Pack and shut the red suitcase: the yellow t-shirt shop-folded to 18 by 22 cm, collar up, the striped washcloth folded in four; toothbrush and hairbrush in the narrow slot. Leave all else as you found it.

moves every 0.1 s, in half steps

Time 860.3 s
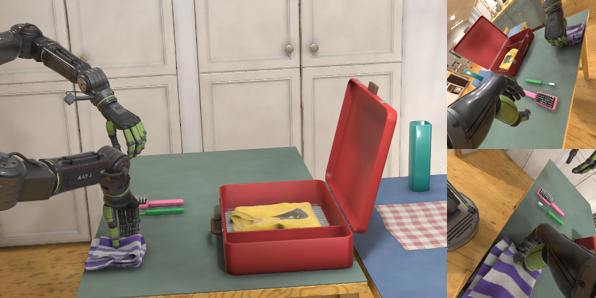C517 R429672626502598482494518598005t515530625i522549625m503551626r487548622l473549609e392607549 L424642706507600500422506562030t515476624i521431625m504430625r488430622l472428609e346569765

R498502498502500500500t505543479i497477488
R496496497m501487493
R497490495502500500500
R497484495504500501500
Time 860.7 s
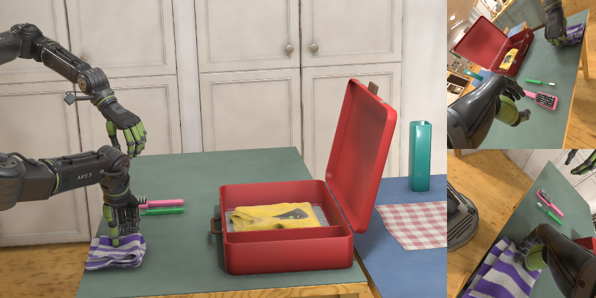C517 R429671625501599483494517598004t515531625i521550626m502550626r487548622l473549609e392606548 L424642706507600500422506562030t515476624i521431625m504430625r488430622l472428609e346569765

R499482496504500501500
R499480496504500501500
R499480496504500501500
R499480496504500501500
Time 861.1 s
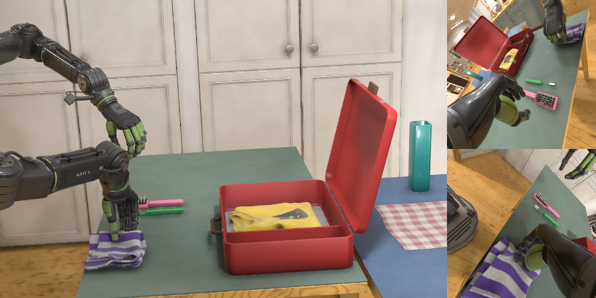C517 R429668625501599486494514599004t515531625i521551626m501550626r487548622l473549609e391605546 L424642706507600500422506562030t515476624i521431625m504430625r488430622l472428609e346569765

R499482496
R499486496502500498500
hold
hold
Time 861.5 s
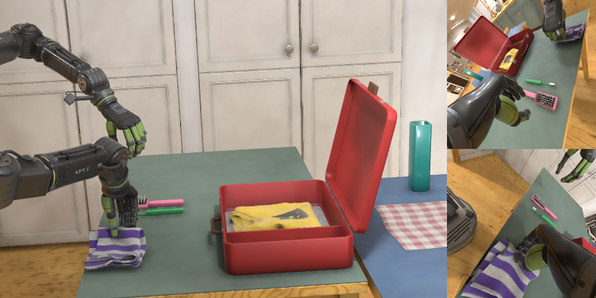C517 R429665624501599488494512599004t515531625i521551626m501550626r487548622l473549609e391605545 L424642706507600500422506562030t515476624i521431625m504430625r488430622l472428609e346569765

hold
hold
R497488495502500500500
R498478491504500501500
R500474488506500501500
